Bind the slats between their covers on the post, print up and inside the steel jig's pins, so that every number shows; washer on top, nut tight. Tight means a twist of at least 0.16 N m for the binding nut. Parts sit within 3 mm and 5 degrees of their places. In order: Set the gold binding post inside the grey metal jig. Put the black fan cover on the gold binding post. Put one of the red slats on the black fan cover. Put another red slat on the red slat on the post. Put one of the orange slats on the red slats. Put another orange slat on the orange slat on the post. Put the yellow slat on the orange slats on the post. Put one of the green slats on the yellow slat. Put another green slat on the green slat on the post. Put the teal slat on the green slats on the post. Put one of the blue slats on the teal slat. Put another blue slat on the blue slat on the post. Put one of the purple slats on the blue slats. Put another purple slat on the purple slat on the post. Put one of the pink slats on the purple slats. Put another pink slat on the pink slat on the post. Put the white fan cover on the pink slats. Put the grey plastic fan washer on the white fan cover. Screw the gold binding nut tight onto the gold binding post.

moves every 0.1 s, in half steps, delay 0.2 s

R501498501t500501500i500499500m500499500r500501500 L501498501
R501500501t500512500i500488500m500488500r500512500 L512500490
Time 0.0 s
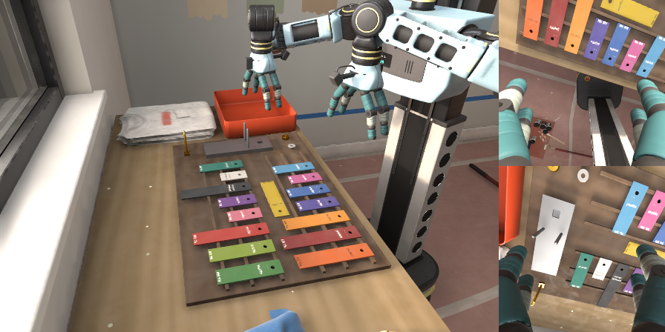C533 R507601507500600500550500414112t519434631i519566631m481566631r481434631e519576577 L559589440500600500449500586111t519566631i519434631m481434631r481566631e625556407

R501502501e499494501 L527500473e535490491
R501504501t500511500i500489500m500489500r500511500e497490506 L547500448e563490485
R504504501t500511499i500490499m500490499r500510499e499486507 L566498425e587498485
R504504501t500511500i500489500m500489500r500511500e499486507 L570498421e590504488
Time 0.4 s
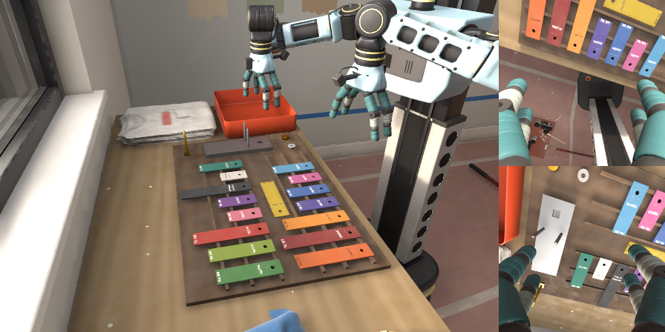C533 R507602507500600500550500414094t519445631i519556632m481556632r481444632e519576577 L561589438500600500449500586111t519566631i519434631m481434631r481566631e627556407

Rt500511500i500489500m500489500r500511500e499490507 L562498429
R501504501t500512500i500489500m500489500r500511500 L543498453
Rt500512500i500489500m500489500r500511500
Rt500512500i500489500m500489500r500511500
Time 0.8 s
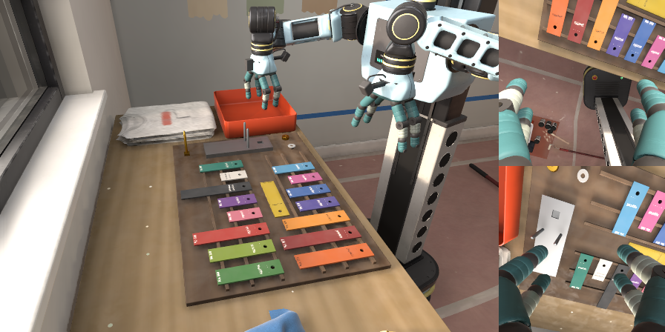C533 R507602507500600500550500414070t519458631i519544631m481544631r481456631e518574578 L572589425500600501449499586111t519566631i519434631m481434631r481566631e641555404

Rt500512500i500488500m500488500r500512500
Rt500512500i500488500m500488500r500512500
Rt500512500i500488500m500488500r500512500
Rt500506500i500488500m500488500r500512500
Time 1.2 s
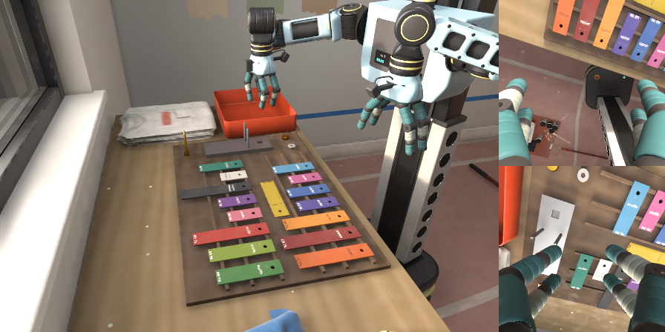C533 R507603507500600500550500414045t519471631i519533632m481533632r481467632e518574578 L573589423500600500449500586111t519566631i519434631m481434631r481566631e644556404

Rt500504500i500494500m500494500r500506500 L501500501
Ri500498499m500498499r500502499 L503498503
R503498503t500505499i500494498m500494498r500506498
Rt500501500i500497500m500497500r500503500
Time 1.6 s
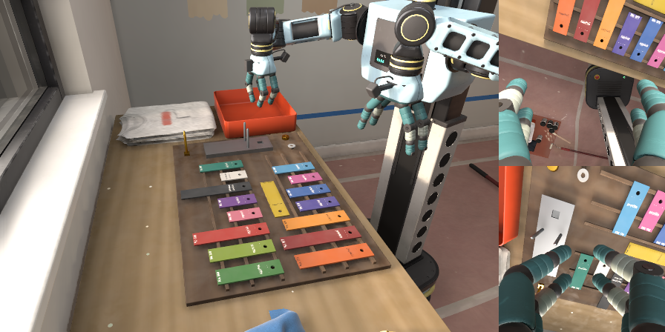C533 R507603507500600500550500414022t519482631i519520632m481520632r481480632e518574578 L573589423500600500449500586111t519566631i519434631m481434631r481566631e644555404

hold
hold
Rt500499500
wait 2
R504500501499498499500
R508504497494490492500e499494504
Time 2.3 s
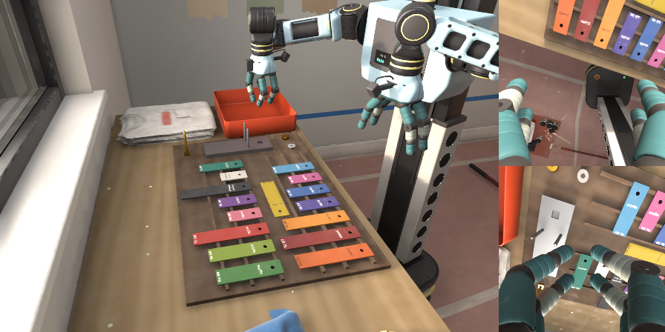C533 R507603507500600500550500414018t519483631i519517631m481517631r481483631e518574578 L574589423500600500449500586111t519566631i519434631m481434631r481566631e644555404

R518508489489482485500e500500508
R528510482481470477500e500500511
R540510474470462467500e502506515
R548506465457452461500e504508522
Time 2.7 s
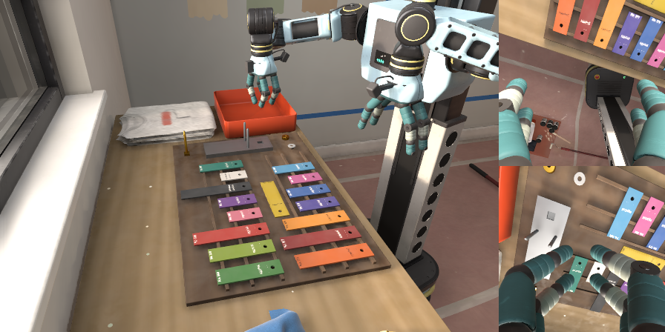C533 R509603506504600498554496416018t519483631i519517631m481517631r481483631e518573579 L574589423500600500449500586111t519566631i519434631m481434631r481566631e644556404

R555496458444448457500e504508525
R556480451430446455500e506508532
R551462444415450454500e507510536
R538440437398460458500e509514538
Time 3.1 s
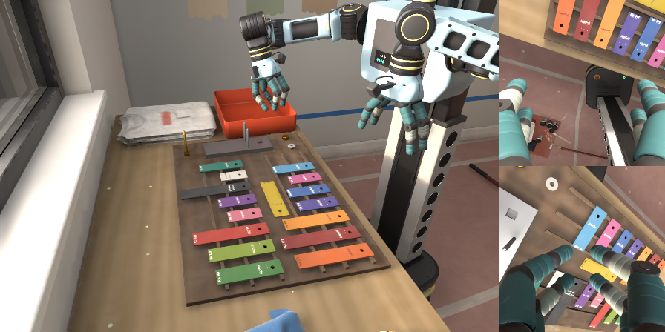C533 R517604499529593478570464439018t519483631i519517631m481517631r481483631e519574582 L574589423500600500449500586111t519566631i519434631m481434631r481566631e644556404

R514416434382474463500e512516543
R476396437371494472500e513514548
R430382446368520482500e515512549
R375382464372548494500e518510554
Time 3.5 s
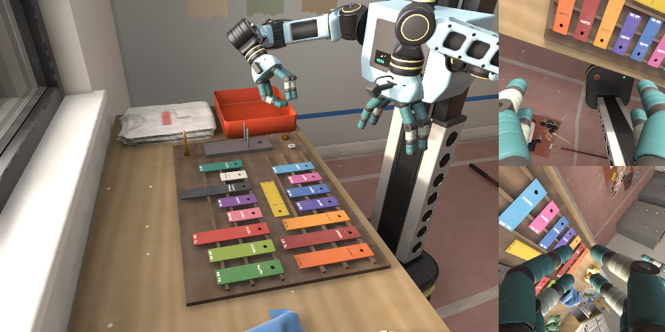C533 R524594488556561444567426488018t519483631i519517631m481517631r481483631e520576588 L574589423500600500449500586111t519566631i519434631m481434631r481566631e644556404

R320394489384578505500e519510553
R267422523406604514500e522508556
R227462564434628518500e524508554
R203508610468644511500e525504556
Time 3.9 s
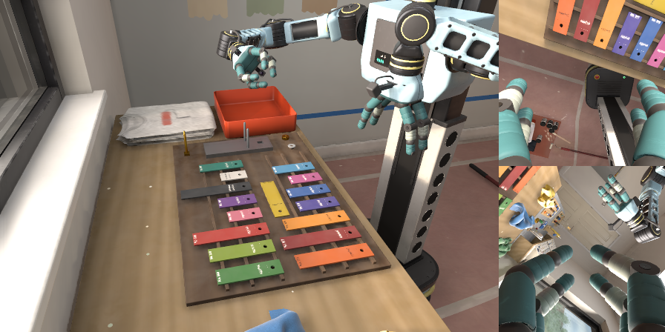C533 R503574481538505408567430523018t519483631i519517631m481517631r481483631e522577596 L574589423500600500449500586111t519566631i519434631m481434631r481566631e644556404

R206546651496648480500e525500553
R243572671508636432500
R305584666498614384500
R375592643485594359500e511504515
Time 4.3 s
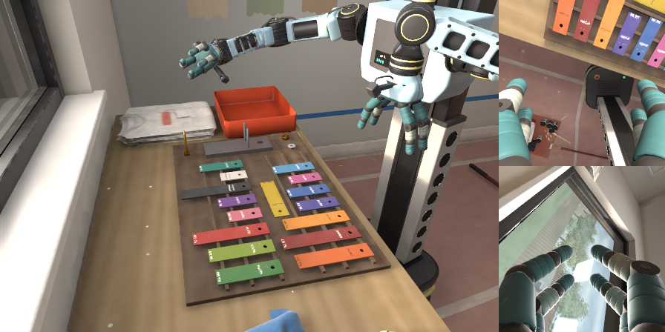C533 R454573498464487408571432481018t519483631i519517631m481517631r481483631e526577605 L574589423500600500449500586111t519566631i519434631m481434631r481566631e644556404

R434600605488578362500e498502496
R473606559519556390500e481510461
R492604514561524428500e466504428
R502586483593490461500e456500397
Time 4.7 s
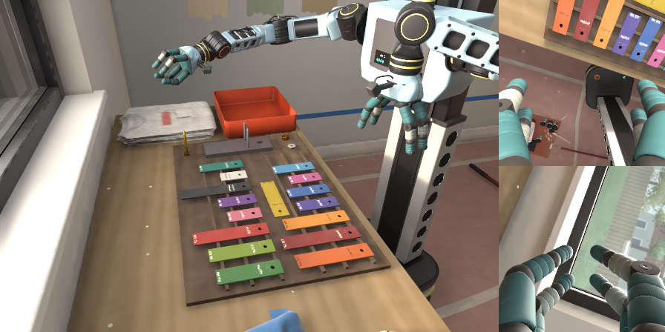C533 R432589521426527438494406466018t519483631i519517631m481517631r481483631e528577609 L574589423500600500449500586111t519566631i519434631m481434631r481566631e644556404

R513566465605464480500e455494383
R525546461603448486500e461482383
R535528462594442486500e471478387
R542512466584442485500e478472393
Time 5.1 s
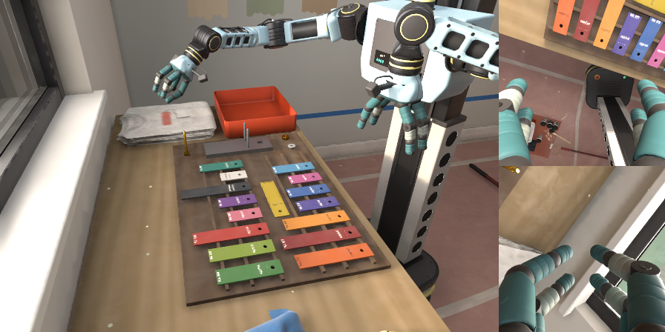C533 R432604520439568459477436427018t519483631i519517631m481517631r481483631e522577596 L573589423500600500449500586111t519566631i519434631m481434631r481566631e644556404

R547502470573444486500e485472404
R547496475562450483500e492470417
R544492481550456484500e495474428
R538490486540464486500
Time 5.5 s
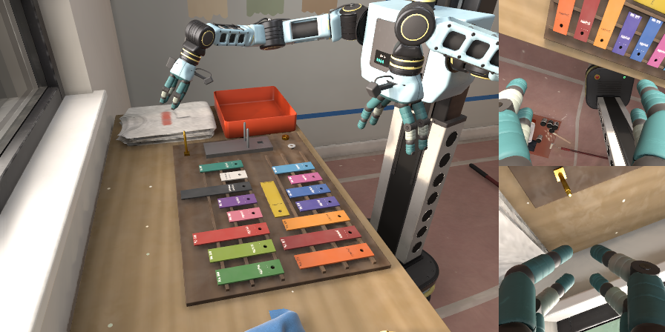C533 R438608515455587478502477403018t519483631i519517631m481517631r481483631e518573580 L574589423500600500449500586111t519566631i519434631m481434631r481566631e644556404

R531490490529472489500
R521492495520482493500
hold
R507496501504496498500
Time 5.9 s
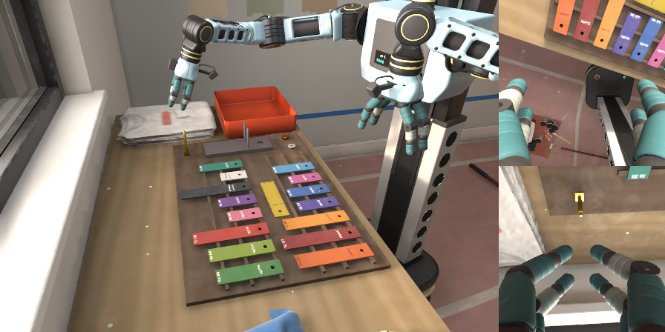C533 R444607513466593490521497402018t519483631i519517631m481517631r481483631e518570571 L574589423500600500449500586111t519566631i519434631m481434631r481566631e644556404

hold
hold
hold
R501520501
R504544501
